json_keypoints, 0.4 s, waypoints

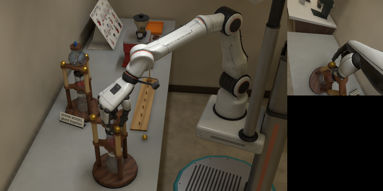R 415 551 330, 1 0 -100, 54 84 0, 15, tips 13 41 176, 30 91 178, 9 63 99, -14 59 88, -31 58 79. Base. Camera -102 1466 1244, 32 -74 -59, -92 -40 -1
{"arm": {"points": [414.5, 550.9, 449.6, 405.9, 536.4, 329.5, 424.8, 565.6, 329.7], "thumb": [13.0, 40.6, 176.4], "index": [29.7, 90.6, 178.3], "middle": [9.5, 63.0, 98.9], "ring": [-14.0, 59.5, 87.9], "little": [-30.6, 58.4, 78.7]}, "base": [0.0, 0.0, 0.000]}

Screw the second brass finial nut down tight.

{"arm": {"points": [414.8, 550.8, 449.4, 410.2, 542.4, 329.3, 421.0, 559.2, 329.4], "thumb": [7.4, 56.7, 175.6], "index": [36.4, 74.8, 176.4], "middle": [9.4, 62.9, 98.9], "ring": [-14.1, 59.5, 88.2], "little": [-30.1, 58.4, 78.7]}, "base": [0.0, 0.1, 0.000]}
